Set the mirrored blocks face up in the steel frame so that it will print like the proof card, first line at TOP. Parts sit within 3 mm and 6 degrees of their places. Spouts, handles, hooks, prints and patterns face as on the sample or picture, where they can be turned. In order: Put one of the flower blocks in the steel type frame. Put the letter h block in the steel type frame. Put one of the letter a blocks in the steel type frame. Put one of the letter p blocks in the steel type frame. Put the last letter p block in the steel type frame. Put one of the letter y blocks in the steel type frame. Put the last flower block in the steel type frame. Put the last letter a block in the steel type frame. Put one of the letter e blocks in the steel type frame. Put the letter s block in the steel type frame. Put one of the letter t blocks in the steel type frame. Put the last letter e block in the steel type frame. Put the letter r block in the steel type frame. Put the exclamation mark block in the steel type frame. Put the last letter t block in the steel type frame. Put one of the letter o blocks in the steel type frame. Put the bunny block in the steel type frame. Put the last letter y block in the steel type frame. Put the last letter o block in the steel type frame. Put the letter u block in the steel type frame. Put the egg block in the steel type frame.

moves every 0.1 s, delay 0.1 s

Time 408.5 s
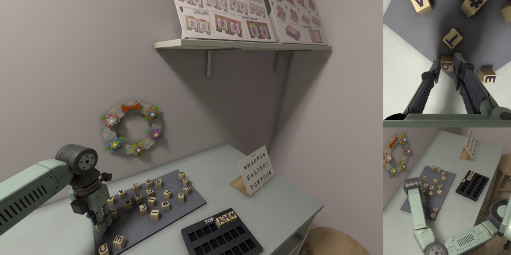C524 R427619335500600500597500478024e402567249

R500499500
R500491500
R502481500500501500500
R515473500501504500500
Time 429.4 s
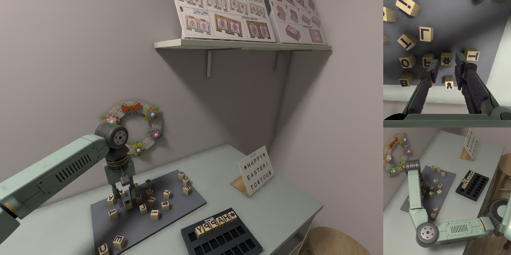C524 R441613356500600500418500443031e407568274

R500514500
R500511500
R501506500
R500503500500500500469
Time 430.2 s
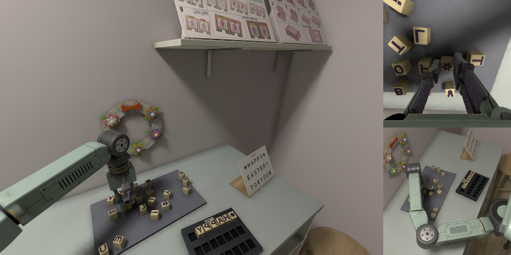C524 R441620356500600500417500444024e407571273

hold
R500498500
R500491500
R502483499500499500500
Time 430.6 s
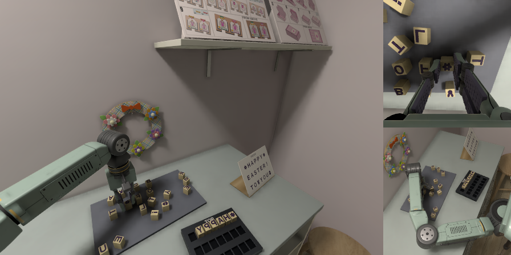C524 R441619356500600500417500444023e407571273

R510474495501493500500
R520469490501486500500
R533475484501478500500
R544485479501471500500
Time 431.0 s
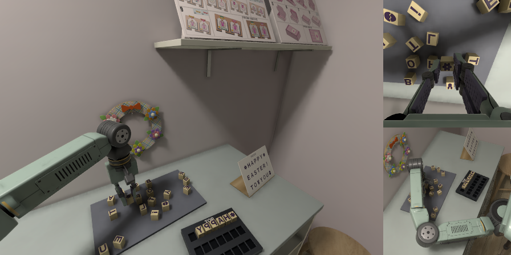C524 R445609354500600501424500435023e408565273

R549492477501468500500
R549495477501467499500
R549498477502467499500
R549501477502467499500
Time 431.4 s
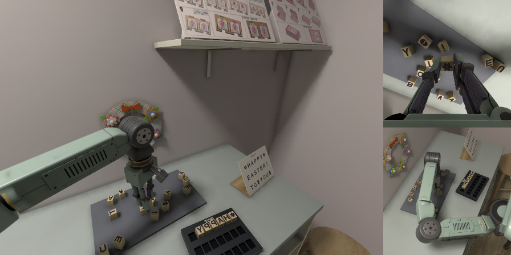C524 R463604345498600503455502411023e410556273

R549503477502467498500e510491514
R549505477502467498500e509504523
R546508478502469498500e511504526
R541511481502473498500e512504526
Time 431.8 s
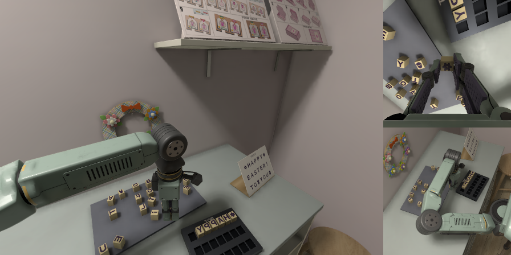C524 R484605335497600505504506400023e415551279

R529513487501481498500e509510522
R517513492500488499500e505510515
R506508497
R502503499500499499500
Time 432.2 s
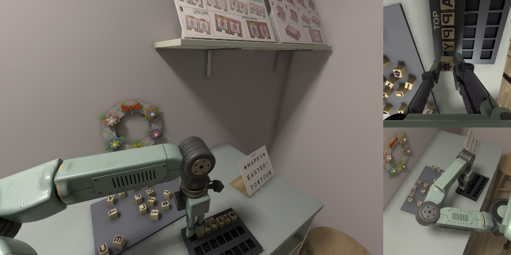C524 R500610328496600507540508409023e419553288

hold
hold
R500505501
R500511501
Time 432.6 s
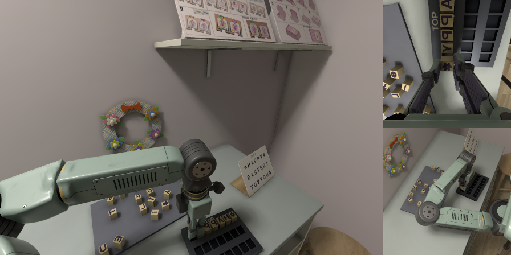C524 R501611327497600507541507409023e419554288

R500512500
R499512500
R500510500
R500509500
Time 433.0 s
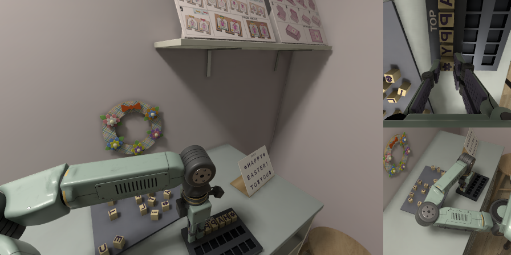C524 R501616328497600506541507409023e419556289

R499508501497500499500
R499506502493500497500
hold
R500501501
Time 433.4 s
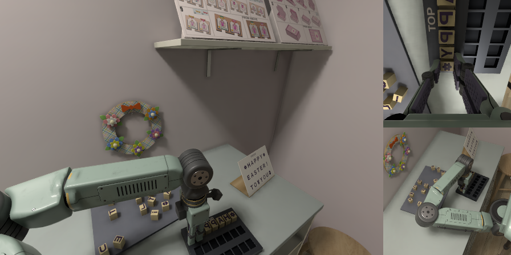C524 R500619328499600502541502409023e418558290

R500500500500500500500
hold
R500500500500500500510
R500500500500500500507
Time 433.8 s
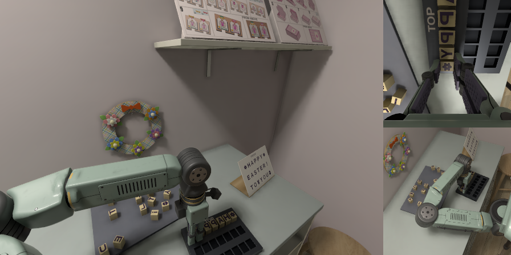C524 R500620328500600500541500409023e418559290

hold
hold
R500499500
R499490500
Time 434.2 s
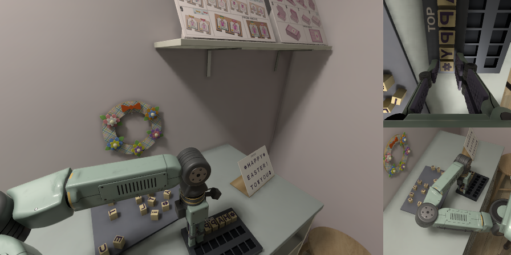C524 R500620328500600500541500409031e418559290

R495481502500501500500
R479478509500502500500
R461480516500504500500
R449485522500505500500
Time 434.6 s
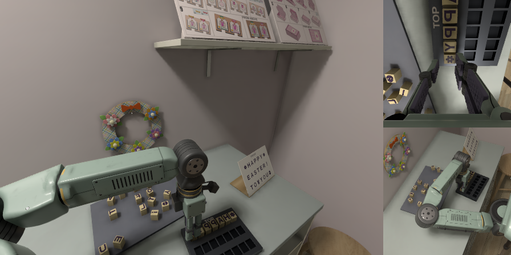C524 R498614329500600500540500408031e417557287

R444491524500505500500
R443495525500505501500
R441496525500505501500
R441498525500506501500e493498482
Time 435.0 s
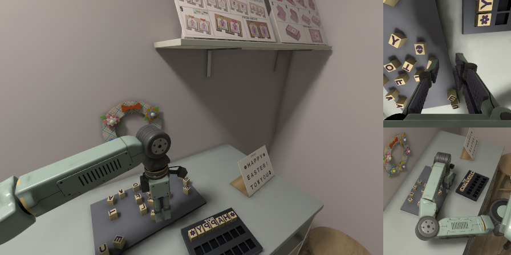C524 R473608340501600500533500405031e410561276

R441501525500506501500e496493485
R441502525501505501500
R442504525501505501500
R446507523501505501500
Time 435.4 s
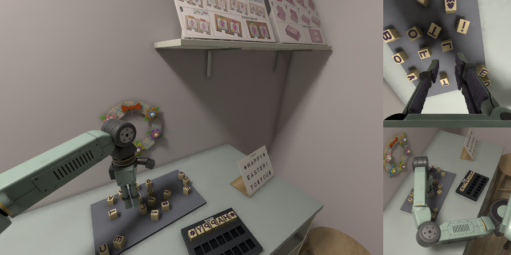C524 R447608351501600500525500403031e408562271

R451510521500505501500
R464511516500504501500
R478512510
R491508505501501501500
